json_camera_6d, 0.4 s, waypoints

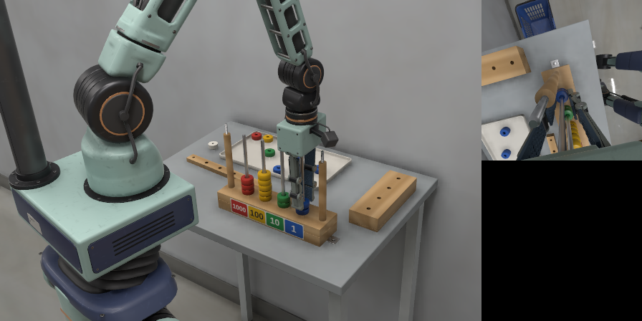R 133 75 1270, 7 87 49, -62 42 -66, 29. Base. Camera 781, -7 -87 -49
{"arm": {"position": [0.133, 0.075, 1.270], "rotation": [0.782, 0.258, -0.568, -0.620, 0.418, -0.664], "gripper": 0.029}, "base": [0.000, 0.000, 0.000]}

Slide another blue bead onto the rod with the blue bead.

{"arm": {"position": [0.133, 0.075, 1.270], "rotation": [0.782, 0.258, -0.568, -0.620, 0.418, -0.664], "gripper": 0.039}, "base": [0.000, 0.000, 0.000]}
